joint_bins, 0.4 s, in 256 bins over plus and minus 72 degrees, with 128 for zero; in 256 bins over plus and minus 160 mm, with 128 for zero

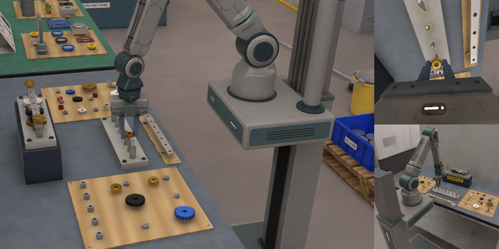R joints 4 36 11 122 -16 23 -64, 479 44 79, 0 1 -100, -99 10 0, 30. Torso joints 580. Base. Camera 768 1485 870, -28 -84 -46, -96 29 5

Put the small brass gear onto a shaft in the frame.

126 133 126 128 126 123 129 46 128 128 128 128
